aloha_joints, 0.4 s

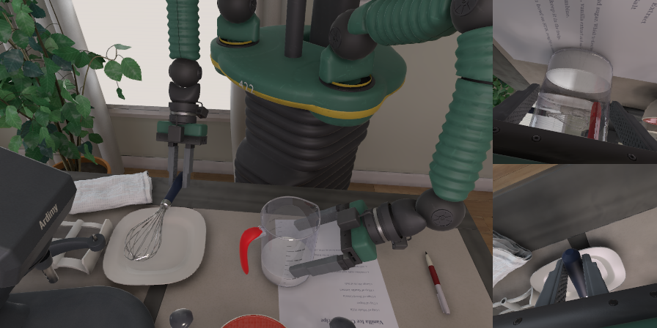R joints -23 39 4 128 -11 -17 4, 463 32 75, 41 30 -86, -55 83 3, 24. L joints 69 60 13 108 51 55 -159, 398 357 70, 50 -67 -55, 80 60 0, 105. Torso joints 786. Camera 777 620 631, -53 -58 -61, -73 68 -1
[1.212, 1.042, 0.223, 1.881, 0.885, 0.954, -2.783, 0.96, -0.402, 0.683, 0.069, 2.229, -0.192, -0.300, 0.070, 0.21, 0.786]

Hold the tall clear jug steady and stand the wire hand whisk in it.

[1.210, 1.043, 0.223, 1.878, 0.885, 0.955, -2.779, 0.90, -0.079, 0.458, 0.475, 2.134, -0.141, 0.237, 0.217, 0.01, 0.786]
